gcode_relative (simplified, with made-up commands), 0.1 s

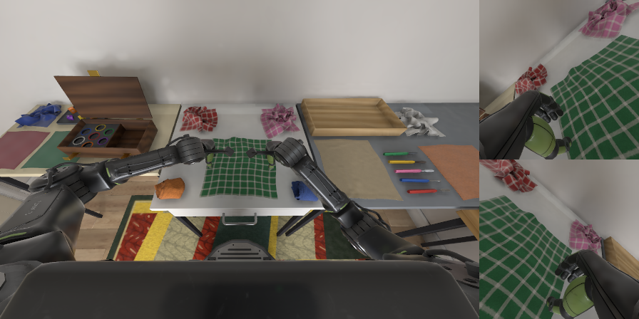R 461 -122 820, -1 -1 -100, 100 -1 -1, 40, tips 15 19 124, 21 74 125, 4 75 125, -13 75 122, -28 77 109. L 468 115 824, 0 0 -100, -100 2 0, 40, tips 15 -20 124, 21 -74 125, 4 -74 125, -12 -75 122, -28 -77 109. Base. Head 0 55. Camera 94 0 1362, 57 0 -82, 0 -100 0

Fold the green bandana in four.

T1 G91 G1 X0.8 Y-0.3 Z-0.5
T2 G91 G1 X0.4 Y0.0 Z-0.6
